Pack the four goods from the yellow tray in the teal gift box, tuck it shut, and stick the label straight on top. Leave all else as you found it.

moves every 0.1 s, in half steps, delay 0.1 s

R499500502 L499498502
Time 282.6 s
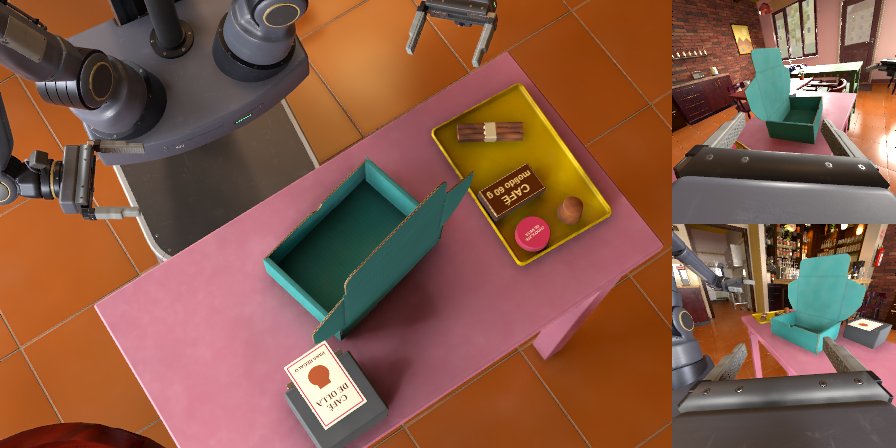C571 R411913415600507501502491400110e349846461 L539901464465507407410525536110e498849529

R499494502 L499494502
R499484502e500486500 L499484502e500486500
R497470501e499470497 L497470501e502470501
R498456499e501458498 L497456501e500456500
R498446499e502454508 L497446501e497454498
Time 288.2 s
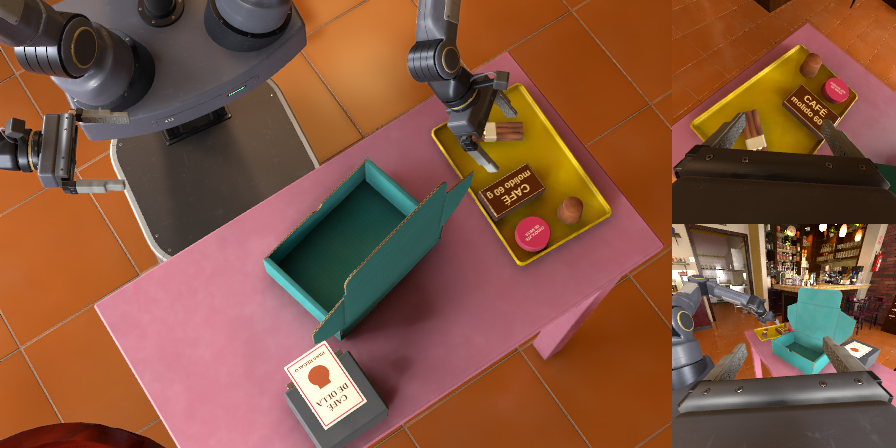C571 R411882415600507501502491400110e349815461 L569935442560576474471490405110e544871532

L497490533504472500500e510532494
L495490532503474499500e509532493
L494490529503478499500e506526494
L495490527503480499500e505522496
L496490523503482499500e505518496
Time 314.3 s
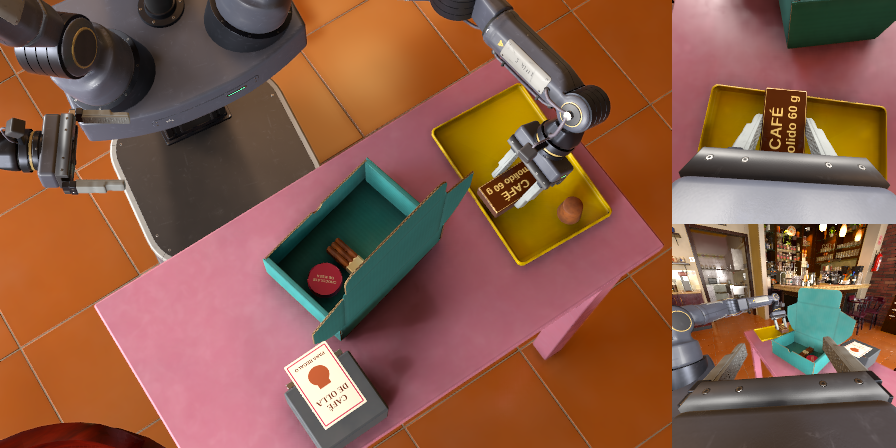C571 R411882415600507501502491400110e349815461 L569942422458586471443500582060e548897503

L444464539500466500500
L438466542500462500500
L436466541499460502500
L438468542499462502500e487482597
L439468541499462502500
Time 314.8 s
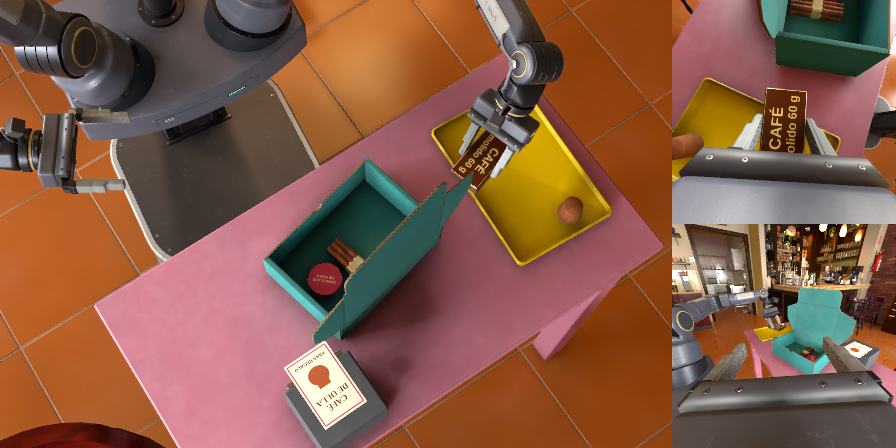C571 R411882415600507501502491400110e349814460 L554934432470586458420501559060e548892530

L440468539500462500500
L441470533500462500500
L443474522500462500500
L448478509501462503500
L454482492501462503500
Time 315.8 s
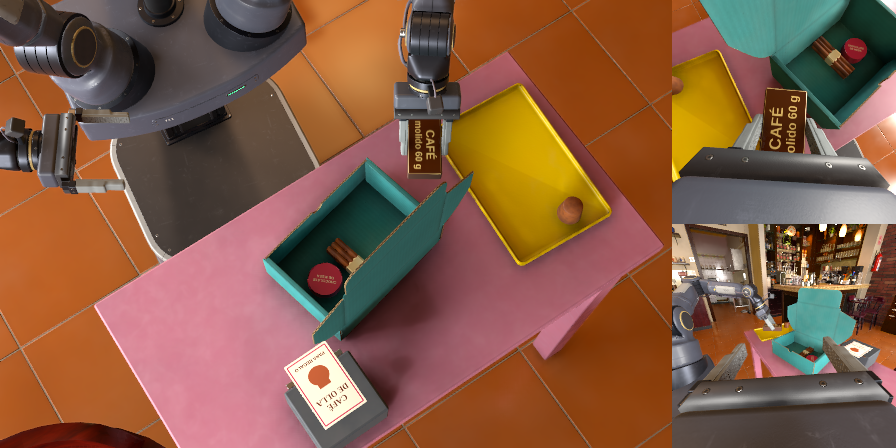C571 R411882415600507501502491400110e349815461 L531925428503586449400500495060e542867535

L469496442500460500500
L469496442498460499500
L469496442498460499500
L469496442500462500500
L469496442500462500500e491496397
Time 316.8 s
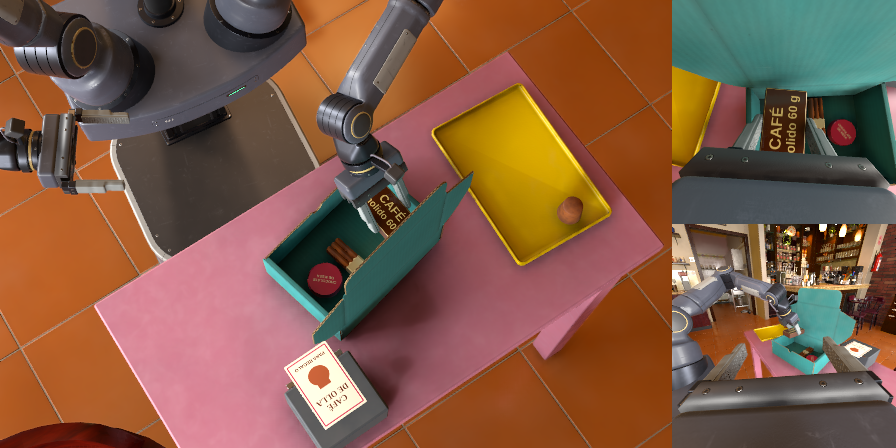C571 R411882415600507501502491400110e349814460 L516926399534586461425501434060e537860486

L489520487500488500500
L497506498
hold
hold
hold
hold
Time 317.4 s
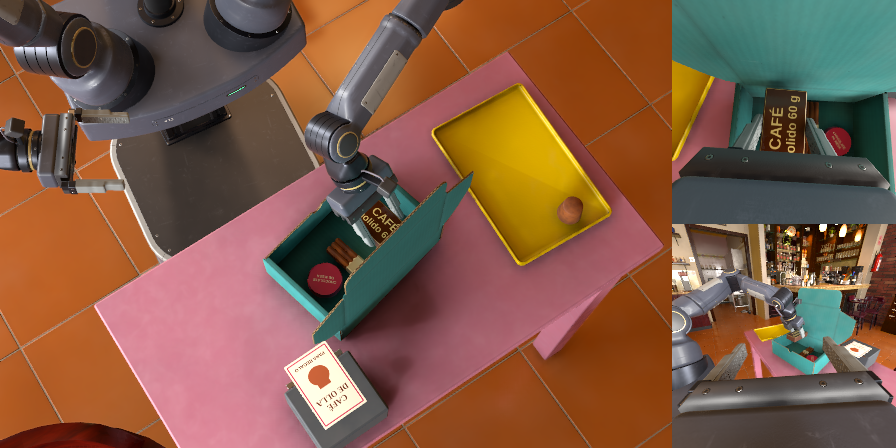C571 R411882415600507501502491400110e349814460 L514929397536586463428501430060e535862482

L501498503
hold
L501498503
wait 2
L506498497
L510502492499500502500
L509518493
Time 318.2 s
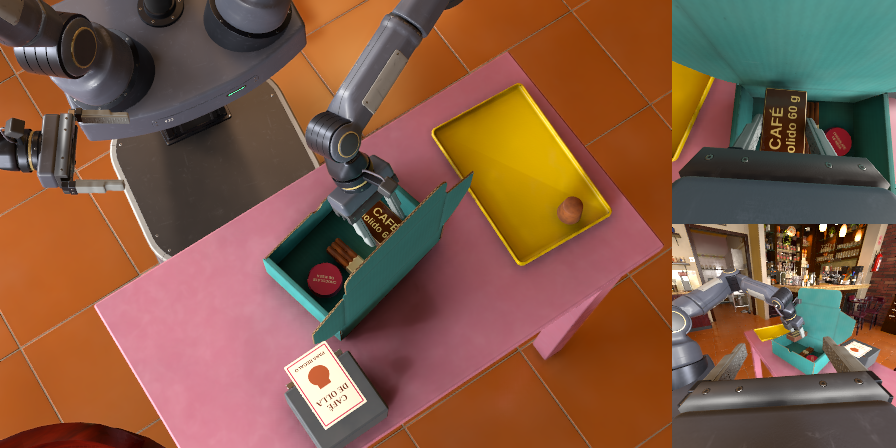C571 R411882415600507501502491400110e349814460 L515929396536586463428501430060e536862482

L503538499
L499562502
L499576502498500499500e507546481
L499574502e507548483
L499560502e505540487
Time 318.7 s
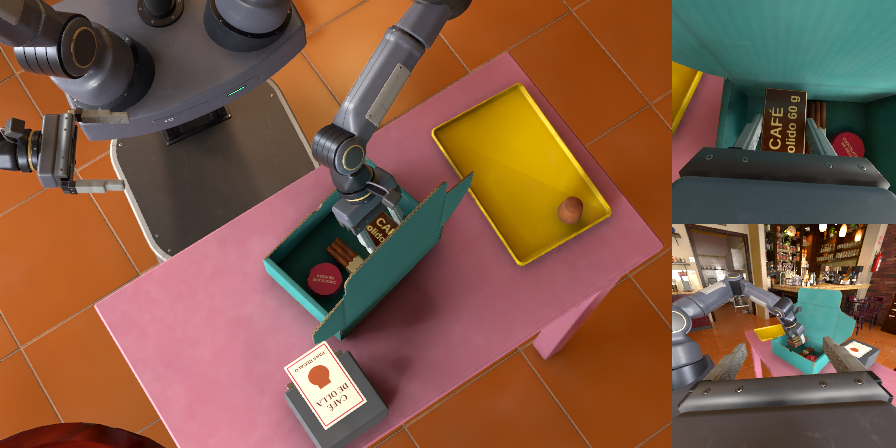C571 R411882415600507501502491400110e349815461 L516943395536586463428500430060e537871479

L499540502
L501522503500500500509
L499510502
L499502502
hold
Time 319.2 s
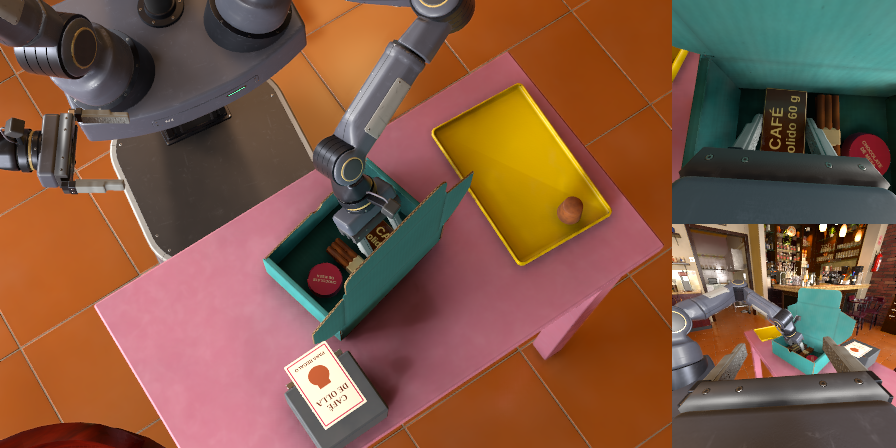C571 R411882415600507501502491400110e349815461 L516950395536585463428500430060e538875478

hold
hold
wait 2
L499482502
L499462502
L495434504
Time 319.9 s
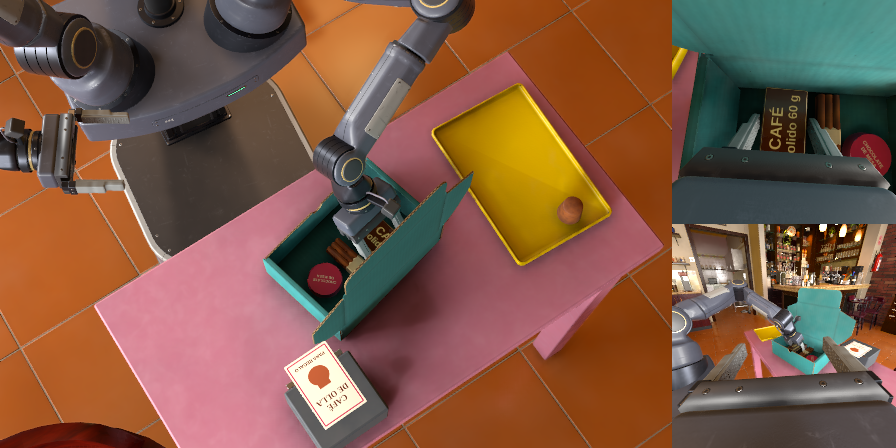C571 R411882415600507501502491400110e349815461 L516948395536586463428500430069e538873478

L493418508
L491416511497506498500e496456526
L489426515493514496487e502462536
L489446519491522492500e508468546
L488464521487528490500e508478549
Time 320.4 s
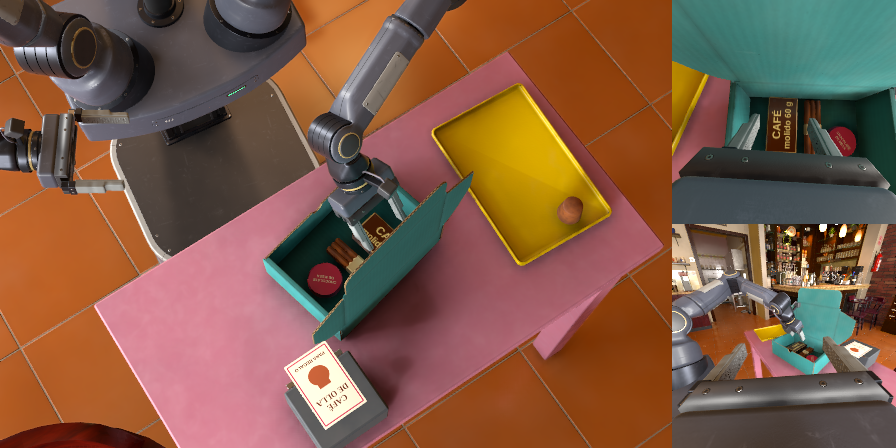C571 R411882415600507501502491400110e349814460 L514930397535584458424499435069e537862486

L485472521484534491500
L484474523484534491500
L486478520489526491500
L487482514491518495500
L494490506495510497500
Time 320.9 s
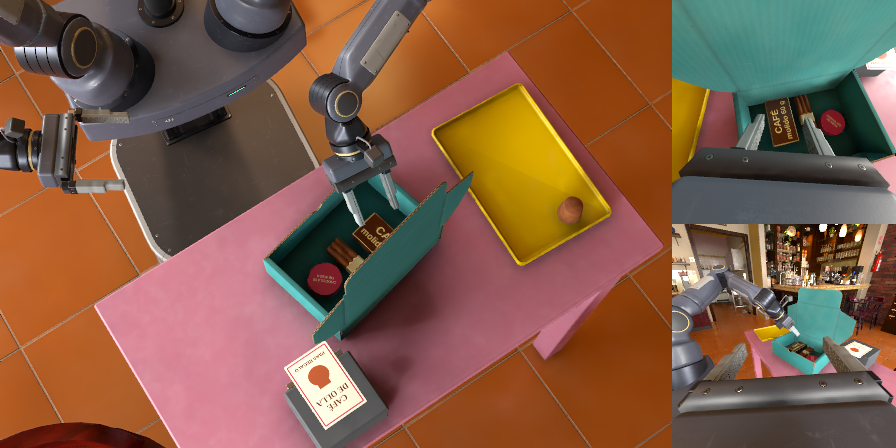C571 R411882415600507501502491400110e349815461 L511923402529575440410500457056e539858498

hold
hold
B500500501
B501497509
B503492525
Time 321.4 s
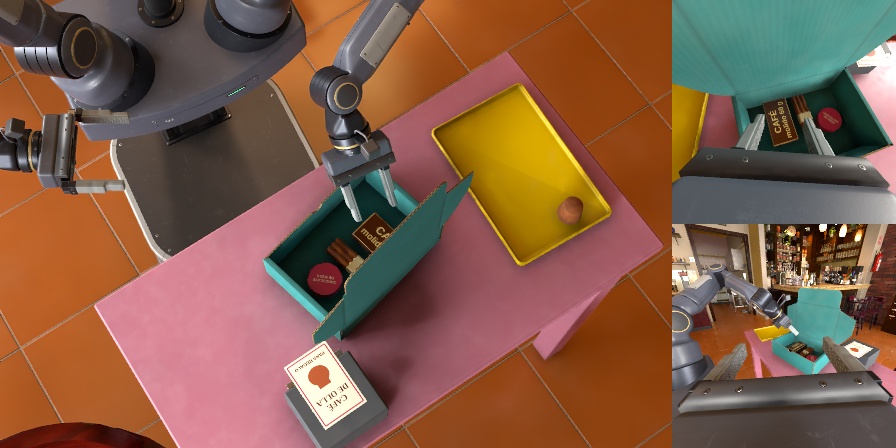C571 R411882415600507501502491400110e349815460 L511922403527574438409500459056e539857500

B506486543
B508481558
B509478567
B510477571
B509478567
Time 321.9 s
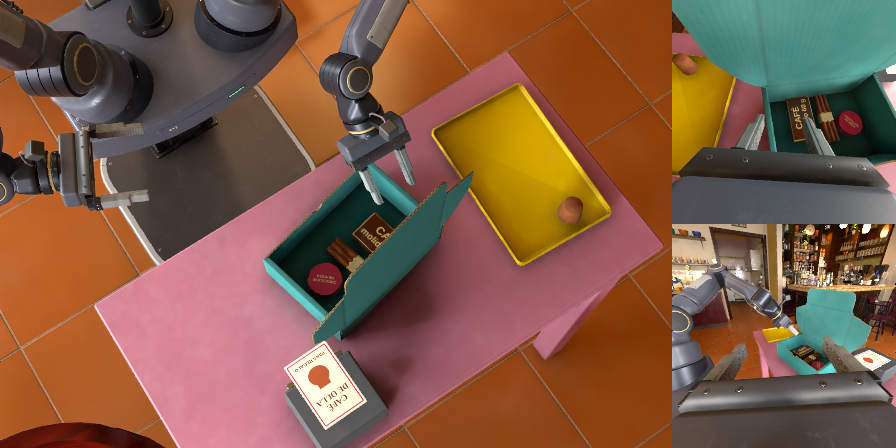C571 R422882409598507519520491402110e353815440 L522922415538574445418500443056e531857518

B508481558
B506486544
L498498503 B504492527
hold
hold
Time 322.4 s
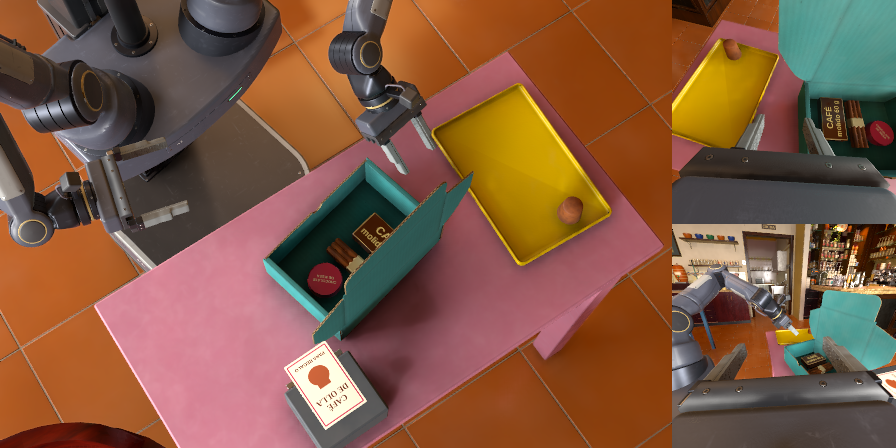C571 R432882405593507535536491407110e358815427 L530922427547574451428500431056e524857528

hold
hold
hold
hold
R500502500
R505508496499500502500
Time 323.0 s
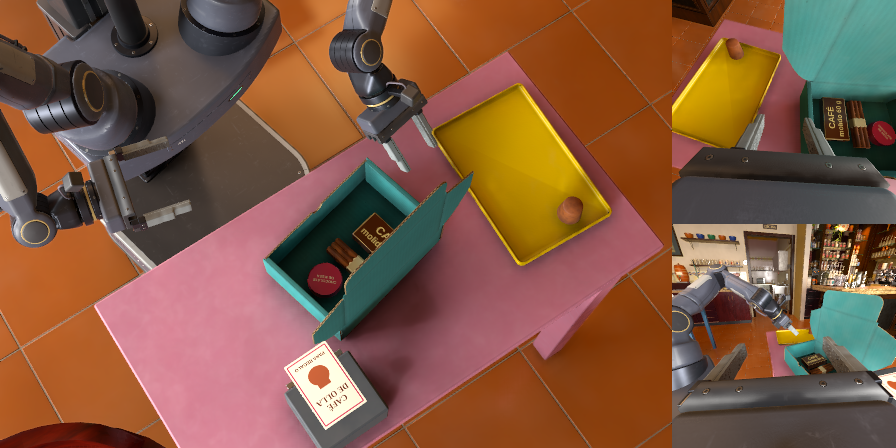C571 R432882406593507535536491407110e358815427 L530922428547574451428500431056e524857528

R512514491496500502500
R518520485495500504500
R525528482494502506500
R531534479493502505500
R537540476490502506500e499520446
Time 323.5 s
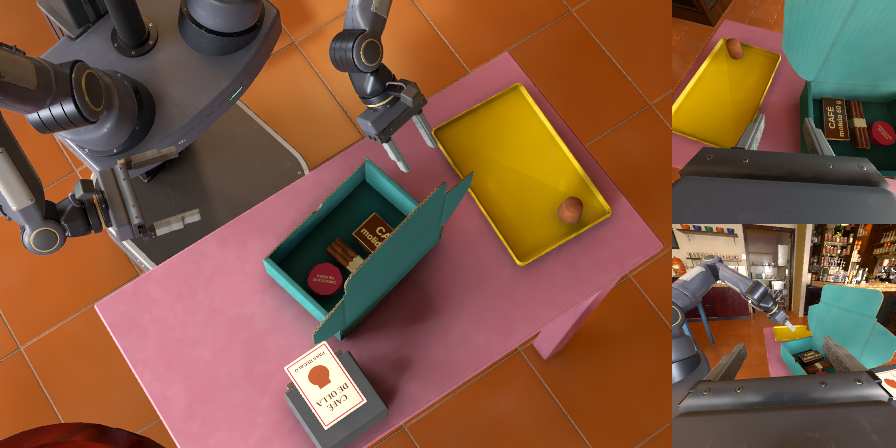C571 R437887402593512534535489407110e360817419 L530922428547574451428500431056e524857528

R542542469490502506500e493526440
R544542468491504504500e491530437
R551540468489506503500e493536433
R558538464489508503500e489542428
R560534461488510500500e486550429
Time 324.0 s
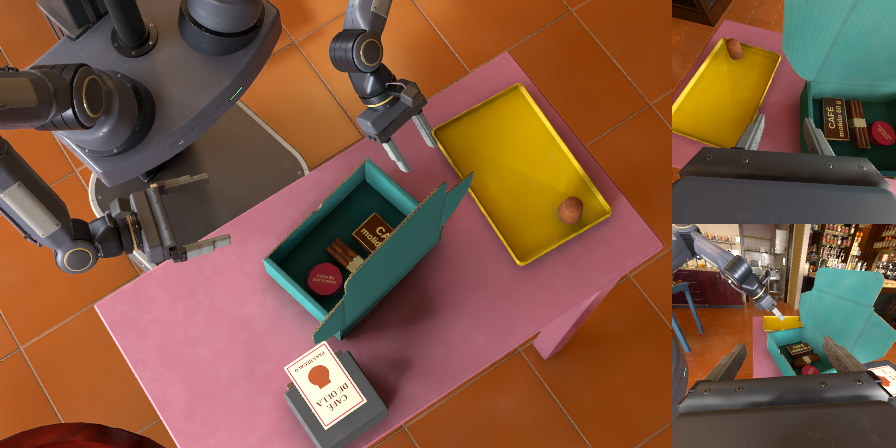C571 R450898394594518530533482407110e358825402 L530922428547574451428500431056e524857528

R562530458488514500500e480558431
R561524455490518501500e475564436
R556516452493522505500e469566442
R548512449496526507500e465570449
R539506446498528511500e464572455
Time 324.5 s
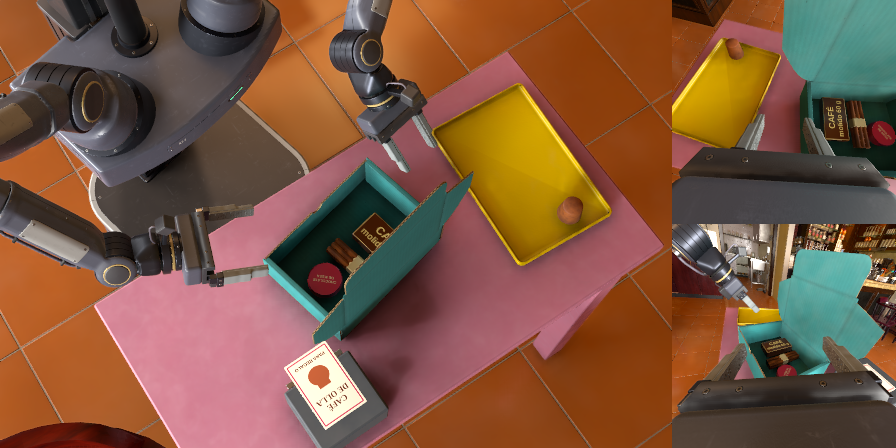C571 R466905382597521515520475405110e351842386 L530922428547574451428500431056e524857528

R526502448502528513500e463570464
R515496451505528515500e462570471
R503494455507526516500e463570476
R489490459509522517500e461568484
R477488464511520516500e460568488
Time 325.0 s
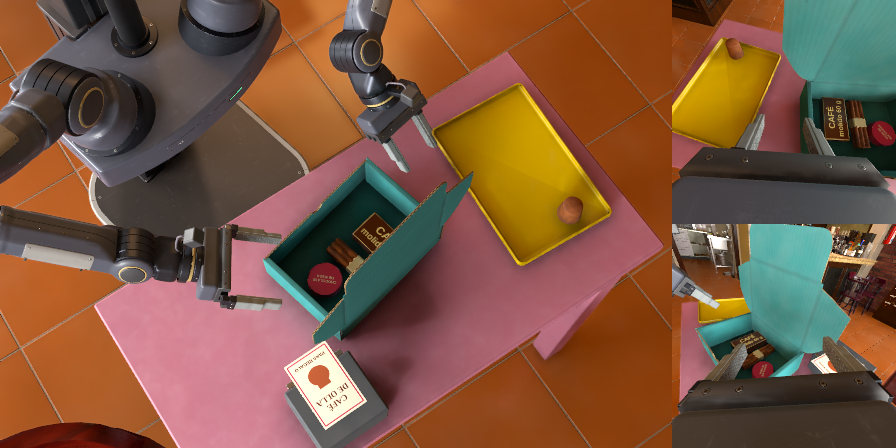C571 R471905369594533494501479402110e341860379 L530922428546574451428500431056e524857528

R469484466511520516500e463564492
R462482473512516514500e465562496
R455482478512512514500e465562500
R450482482514510513500e466562503
R449482489512508512500e471552506
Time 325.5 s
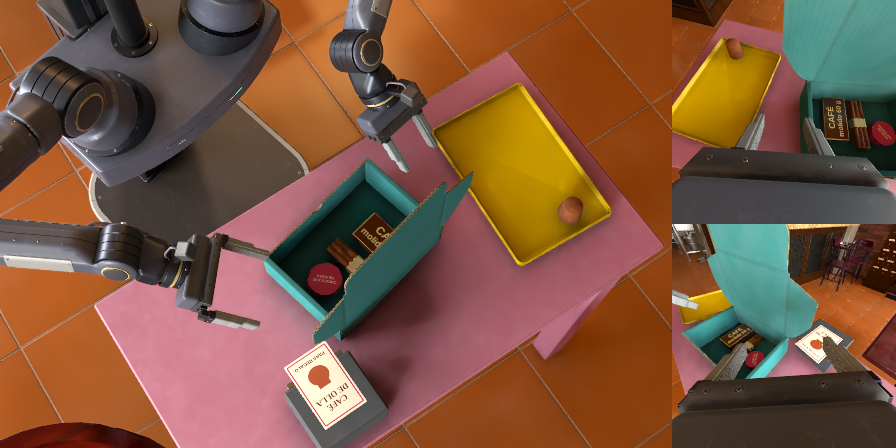C571 R462901361587546485489490401110e332876378 L530922428546574451428500431056e524857528

R447484492510506511500e474548508
R448486497510504511500e477546507
R452486499509504508500e482540508
R458488501508502507500e483528509
R465490500506502506500e487524506
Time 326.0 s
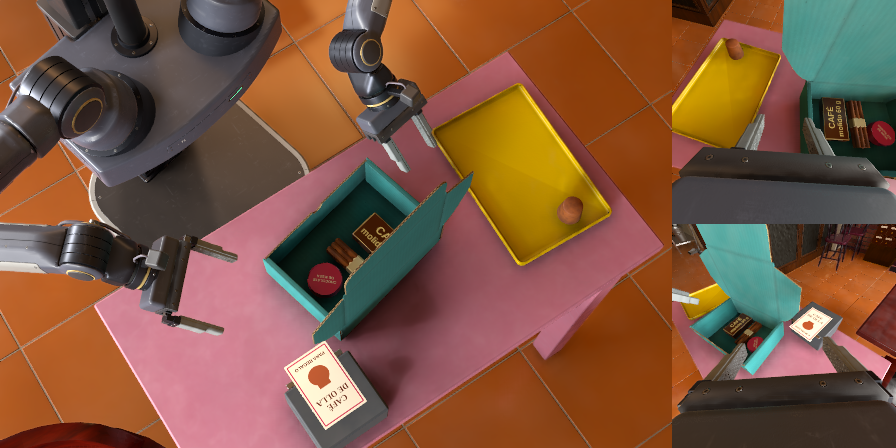C571 R449897360582555486484498401110e326887381 L530922428547574451428500431056e524857528

R471492502e493520505
R480494502502500501500e495514504
R489496503502500501500e494508503
hold
hold
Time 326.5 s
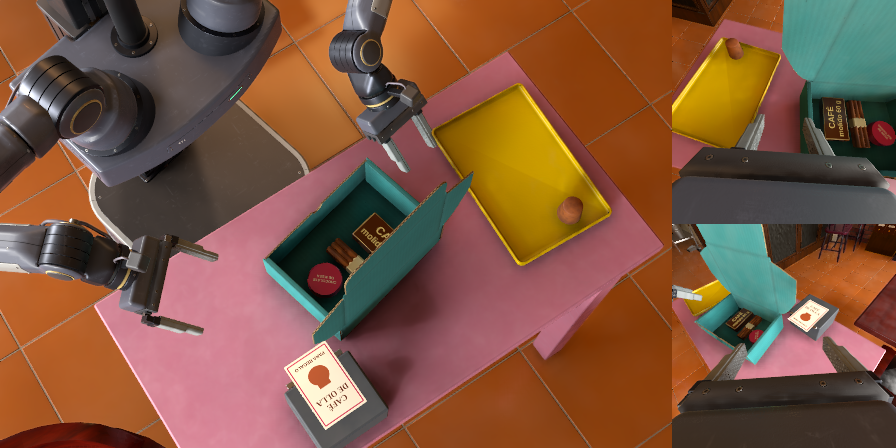C571 R443896359581557487484500401110e324890382 L530922428547574451428500431056e524857528

hold
hold
hold
R500496504
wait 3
L521498500
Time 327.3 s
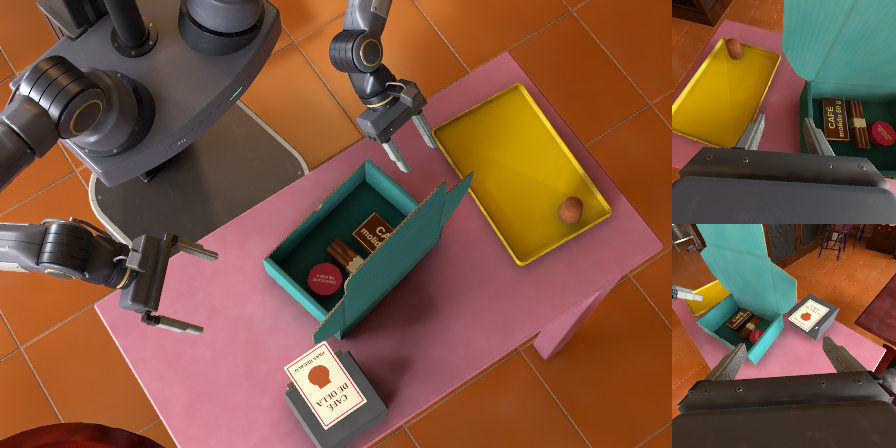C571 R444896360581557487484500401110e324889382 L530922428547574451428500431056e524857528

L546496501498502499500
L574496500498504499500
L593494499498504499500
L603492495498504499500e508524514
L609494497498506499500e511530513
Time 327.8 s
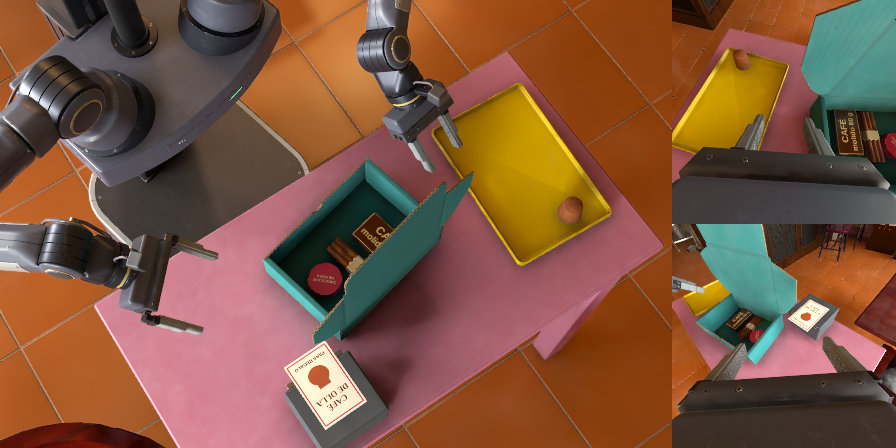C571 R444896360581557487484500401110e324889382 L546921427546573450426500433056e525860533

L606494497498506499500e513534505
R498498503 L605492499498504499500
L604492496498504499500
L604494496498506499500
L599502489498506496500
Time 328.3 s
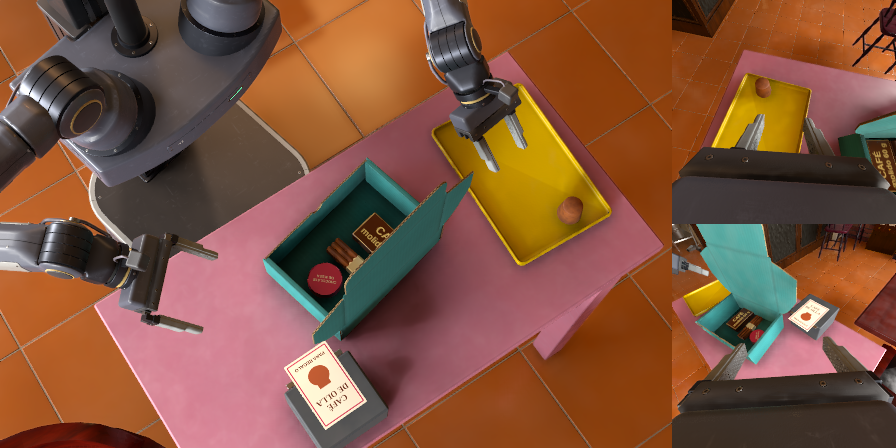C571 R443896360581557487484500401110e324889382 L574920426544573447423500436056e529869531

L592512482498506496500
L576530466498508496500
L565544457497508498500
L545546455498508499500
L532536465499506497500
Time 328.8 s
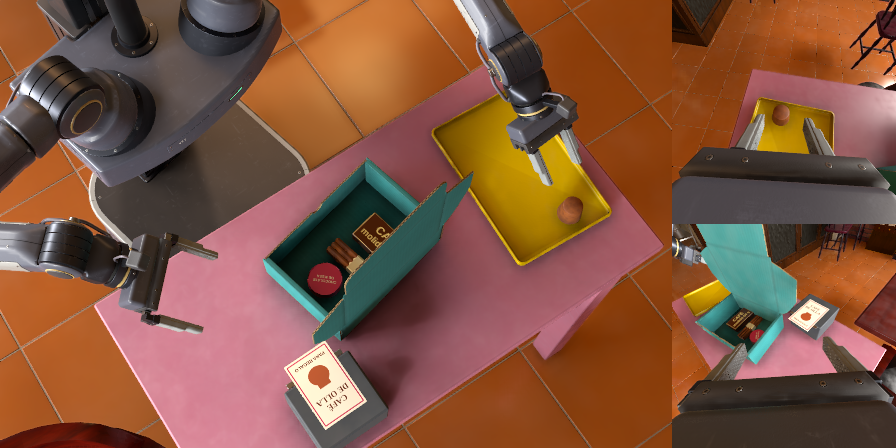C571 R444896360581557487484500401110e324889382 L595927418541571443419499441056e533883519

L514518480
hold
hold
hold
L502516497
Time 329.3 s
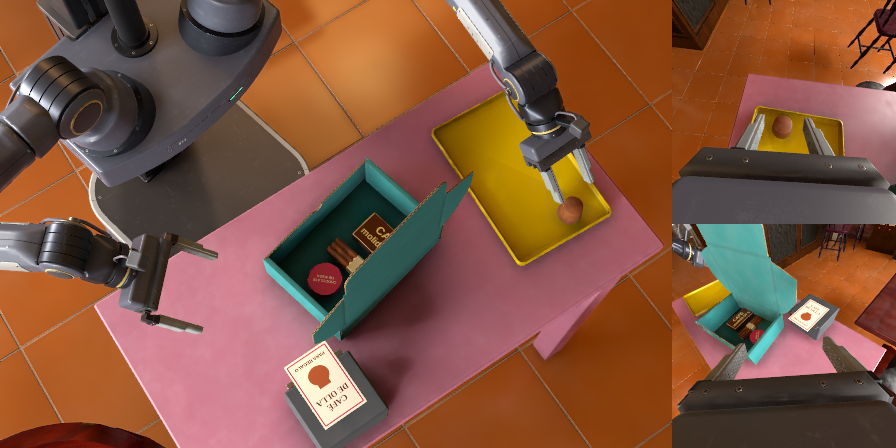C571 R443896360581557487484500401110e324889382 L598931415541571442418500443056e533886516

L508536491
L510550487
L511548485
L507538488
L504524493
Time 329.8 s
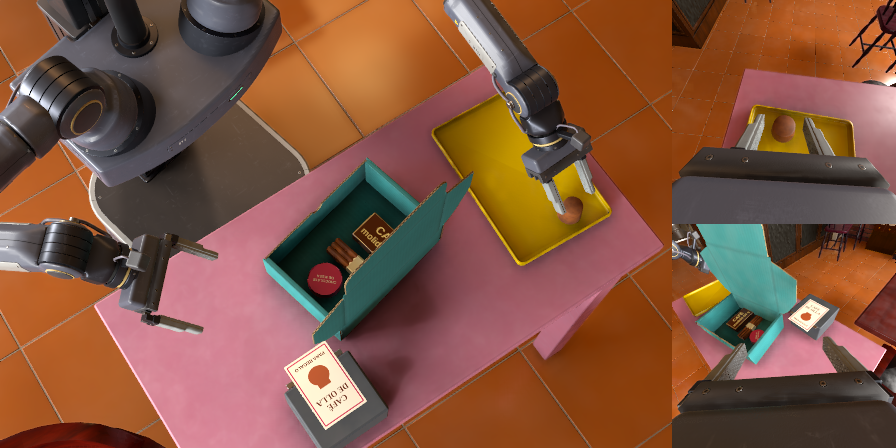C571 R444896360581557487484500401110e324889382 L600941411540571442418500443056e533893510

L501510498
hold
hold
L499498502500500500482
hold
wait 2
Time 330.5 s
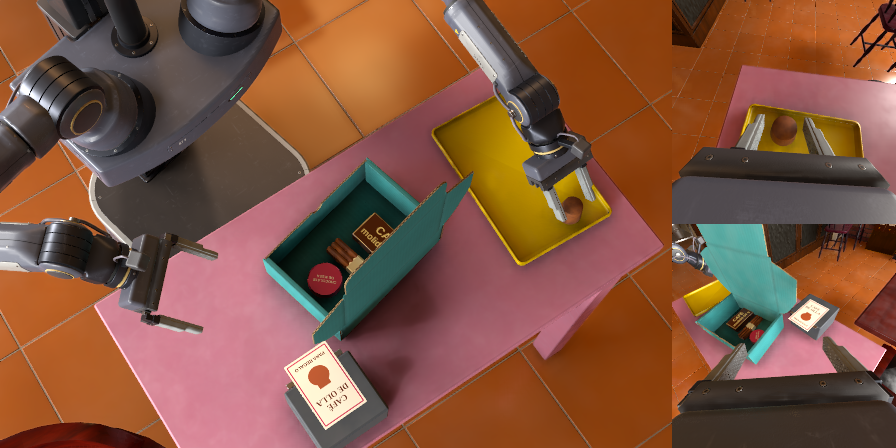C571 R443896360581557487484500401110e324889382 L601944411541571442418500443056e533894509

hold
hold
hold
L499500502
hold
L499502502
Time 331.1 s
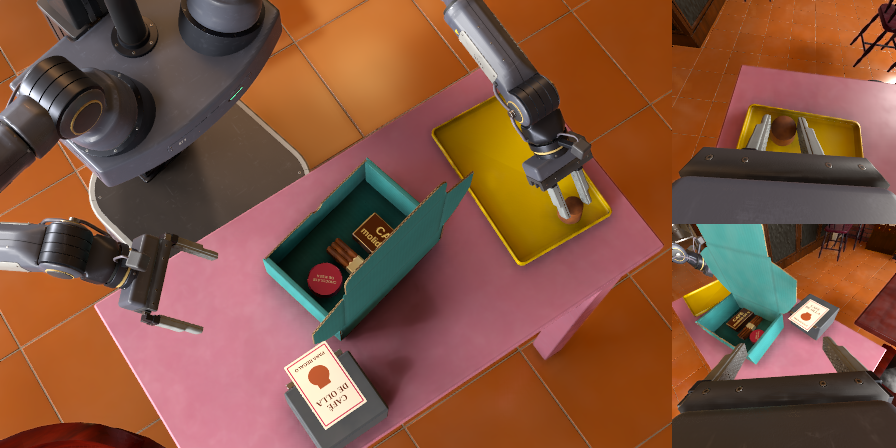C571 R443896360581557487484500401110e324889382 L601944411541571442418500443038e533894509

L499502502
L499504502
hold
L499502502
L499502502
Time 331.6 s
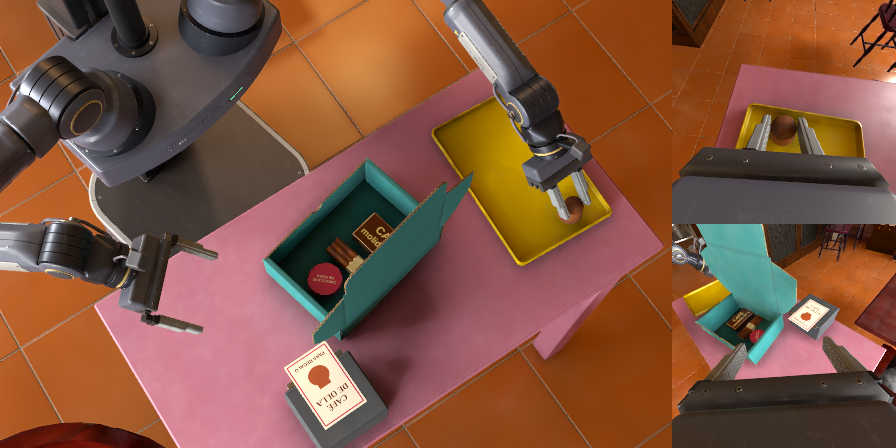C571 R443896360581557487484500401110e324889382 L601945411541571442418500443038e533895509

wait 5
L498486503
L494468503
L476450509e501476526
L450450517e500464547
L424454530e499446562
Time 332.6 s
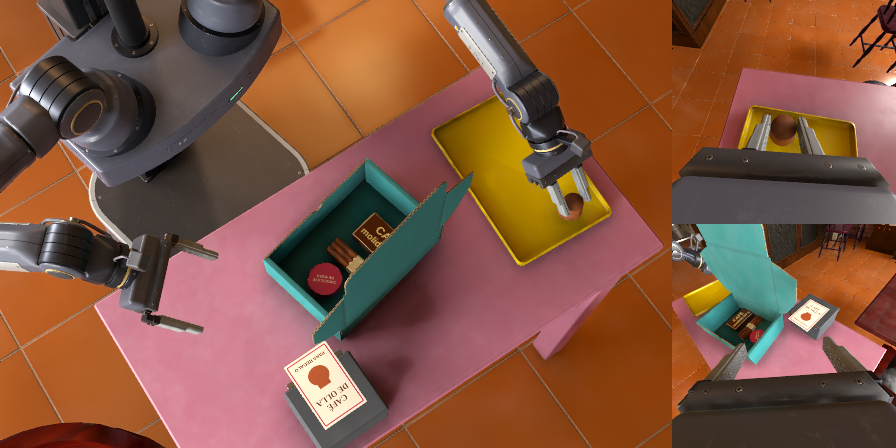C571 R444895360581557487484500401110e324889382 L598938412541571442418500443038e534890514

L404464534500502500500
L394466535
L395470536
L395470536499502502500e482448554
L394468535e481452549
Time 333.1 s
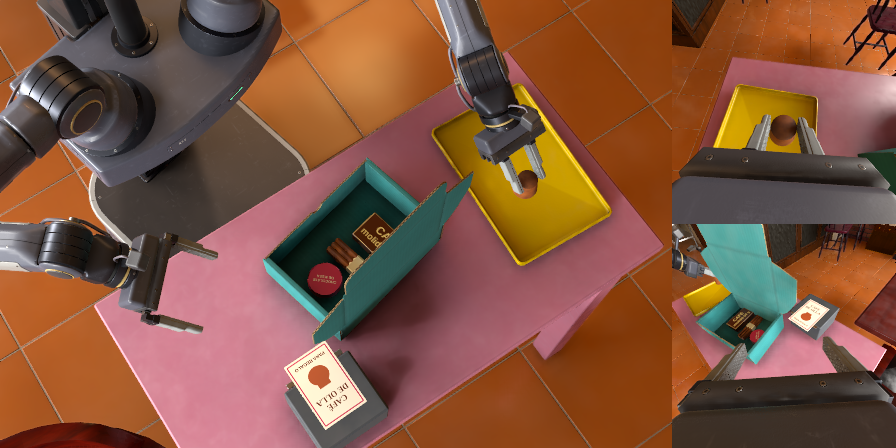C571 R443896360581557487484500401110e324889382 L573930420540570442418500443038e530874531

L397468533500504500500e479454539
L395468529e477454531
L402474517e482462515
L405476500e489470498
L412478481500502500500e498480476
